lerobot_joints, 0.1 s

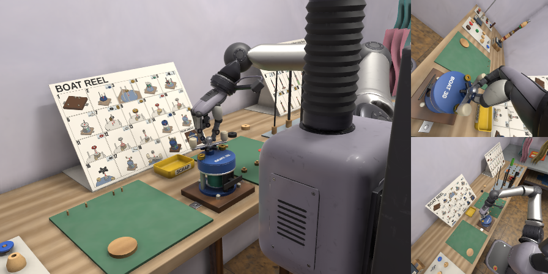R joints 140 67 55 118 -52 -60 -30, 409 -128 135, -1 -1 -100, 32 95 -1, 4, tips 12 27 104, 13 51 105, 6 37 54, -8 35 48. Torso joints 597. Base. Camera -158 409 429, 69 -64 -35, -69 -72 -5
{"j1.pos": 139.7, "j2.pos": 67.3, "j3.pos": 54.6, "j4.pos": 117.6, "j5.pos": -51.7, "j6.pos": -60.3, "j7.pos": -30.5, "grip.pos": 5, "thumb_x.pos": 12.3, "thumb_y.pos": 27.5, "thumb_z.pos": 104.2, "index_x.pos": 13.0, "index_y.pos": 50.5, "index_z.pos": 105.5, "middle_x.pos": 5.5, "middle_y.pos": 37.2, "middle_z.pos": 53.8, "ring_x.pos": -8.2, "ring_y.pos": 34.8, "ring_z.pos": 48.2, "t1.pos": 596.9, "forward.pos": 0.0, "left.pos": 0.0, "turn_left.pos": 0.0}

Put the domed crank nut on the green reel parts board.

{"j1.pos": 129.3, "j2.pos": 58.7, "j3.pos": 60.9, "j4.pos": 104.1, "j5.pos": -35.7, "j6.pos": -75.8, "j7.pos": -68.9, "grip.pos": 0, "thumb_x.pos": 13.6, "thumb_y.pos": 38.0, "thumb_z.pos": 101.2, "index_x.pos": 14.8, "index_y.pos": 39.4, "index_z.pos": 101.2, "middle_x.pos": 5.5, "middle_y.pos": 37.7, "middle_z.pos": 53.1, "ring_x.pos": -8.2, "ring_y.pos": 35.3, "ring_z.pos": 47.6, "t1.pos": 596.9, "forward.pos": 0.0, "left.pos": -0.1, "turn_left.pos": 0.0}
